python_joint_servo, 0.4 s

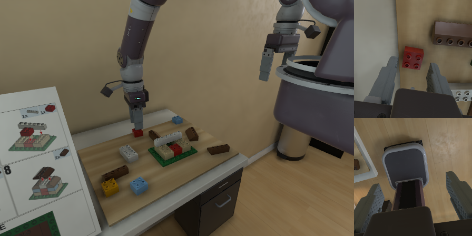R joints -15 15 19 127 0 19 15, 330 -115 228, 0 0 -100, 0 -100 0, 94. L joints 12 66 15 63 0 36 -106, 544 293 59, 0 0 -100, -100 7 0, 46. Torso joints 805. Base. Camera -39 471 379, 77 -45 -45, -51 -86 1
right.servo_j([-0.268, 0.254, 0.323, 2.225, -0.001, 0.339, 0.269])
right.gripper.move(0.094)
left.servo_j([0.211, 1.150, 0.267, 1.102, -0.004, 0.623, -1.847])
left.gripper.move(0.046)
torso.move(0.805)
base.move(0.000, 0.000, 0.000)

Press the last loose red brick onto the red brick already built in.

right.servo_j([-0.268, 0.255, 0.323, 2.224, -0.001, 0.340, 0.268])
left.servo_j([0.212, 1.214, 0.263, 1.056, -0.004, 0.609, -1.839])
